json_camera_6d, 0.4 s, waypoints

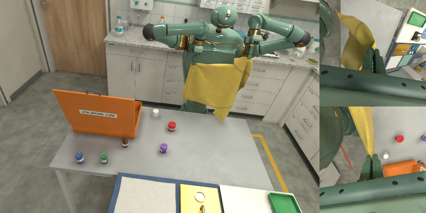R 213 -271 1241, -10 78 61, -7 61 -79, 3. L 536 -296 1201, -13 97 19, 0 19 -98, 4. Base. Camera 941, 11 -78 -62
{"right": {"position": [0.213, -0.271, 1.241], "rotation": [0.993, 0.120, 0.009, -0.066, 0.608, -0.791], "gripper": 0.003}, "left": {"position": [0.536, -0.296, 1.201], "rotation": [0.992, 0.128, 0.023, -0.002, 0.192, -0.981], "gripper": 0.004}, "base": [0.000, 0.000, 0.000]}

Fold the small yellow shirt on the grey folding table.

{"right": {"position": [0.214, -0.288, 1.229], "rotation": [0.993, 0.120, 0.010, -0.066, 0.609, -0.790], "gripper": 0.000}, "left": {"position": [0.539, -0.311, 1.190], "rotation": [0.992, 0.127, 0.023, 0.005, 0.133, -0.991], "gripper": 0.003}, "base": [0.000, 0.000, 0.000]}
